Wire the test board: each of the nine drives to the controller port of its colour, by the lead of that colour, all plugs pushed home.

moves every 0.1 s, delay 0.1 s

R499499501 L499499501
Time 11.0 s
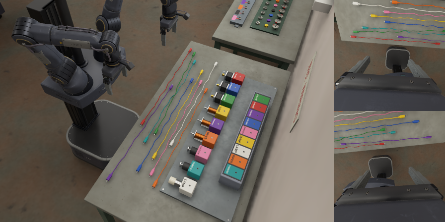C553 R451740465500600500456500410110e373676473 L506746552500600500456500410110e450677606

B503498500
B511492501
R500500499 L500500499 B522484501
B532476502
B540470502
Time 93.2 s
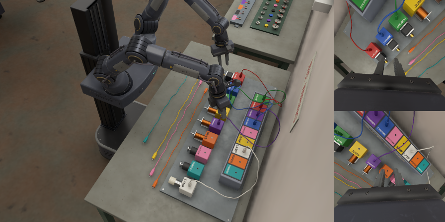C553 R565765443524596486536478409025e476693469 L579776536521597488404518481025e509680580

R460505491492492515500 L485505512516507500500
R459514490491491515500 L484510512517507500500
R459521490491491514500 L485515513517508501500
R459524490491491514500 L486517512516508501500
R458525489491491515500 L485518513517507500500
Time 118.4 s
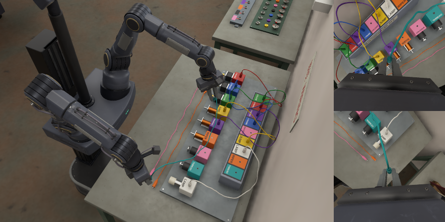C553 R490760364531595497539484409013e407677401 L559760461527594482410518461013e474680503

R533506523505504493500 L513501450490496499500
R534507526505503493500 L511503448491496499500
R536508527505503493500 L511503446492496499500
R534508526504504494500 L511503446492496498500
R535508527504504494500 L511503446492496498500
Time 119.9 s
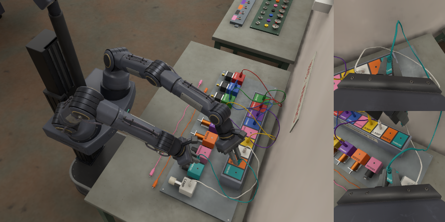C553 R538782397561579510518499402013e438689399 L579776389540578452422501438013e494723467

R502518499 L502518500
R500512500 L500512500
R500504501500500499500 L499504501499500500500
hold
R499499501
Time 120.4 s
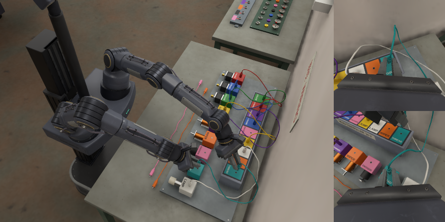C553 R539790396563577511517500401013e442694394 L580783389541576450423500436013e495725467

hold
hold
hold
hold
hold
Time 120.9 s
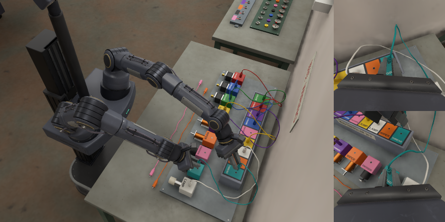C553 R539790396563577511517500401013e442694394 L580783389541577450423500436013e495725467

hold
hold
R500506501500501500500 L498506502
R500512501 L498512502
R499513501 L499513501
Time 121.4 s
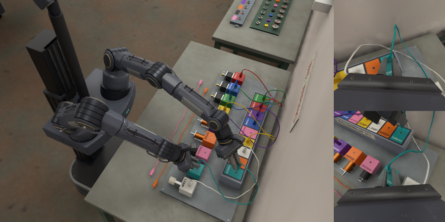C553 R539792396563577510516500401013e442695394 L580785389541577450423500436013e495725467

R499511501 L500510501
R499508500 L499508501
R499507501 L499507502
R499507500 L499508502
R499510500 L499511502
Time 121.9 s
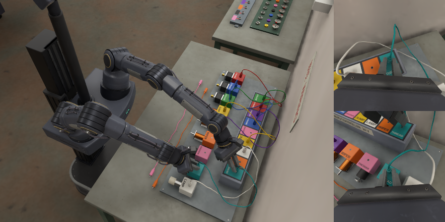C553 R539797396564576510516500401013e444698391 L580790389541576450423500436013e496727466

R500511500 L499513502
R500512500 L499515502502500501500
R500513500 L499517502
R499514501 L499515502
hold
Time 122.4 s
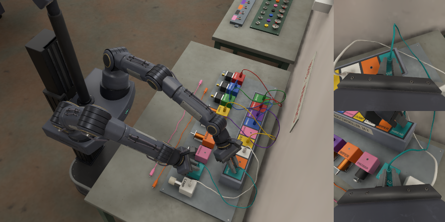C553 R539799396565576510516500401013e445700389 L580792389542575449423500436013e496729466

L499513502
R499506500 L499508502
R499502500 L499502502
R499499500 L499499502
R499498500 L499497502
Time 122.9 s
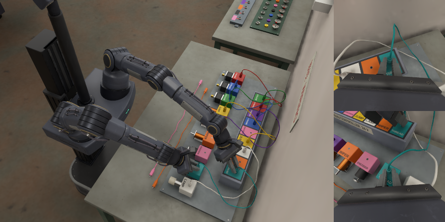C553 R539798396564576511516500401013e445700389 L580792389541576450423500436013e496729466

R499500500 L499499502
R499502500 L498502502
R499503500
hold
hold
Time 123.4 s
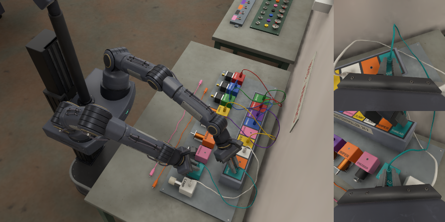C553 R539798396564576511516500401013e445699390 L580792389542576450423501436013e496728466

R499502500500500501515 L499502502500500501515
hold
L499501502
R500501501
hold
hold
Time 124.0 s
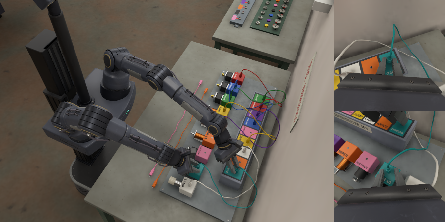C553 R539799396563577511516500401028e445700390 L580792389541577450423500436024e496728466

hold
hold
R499499501
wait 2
R497495500 L497495503
R495489500 L496490505
R491481500 L493480508
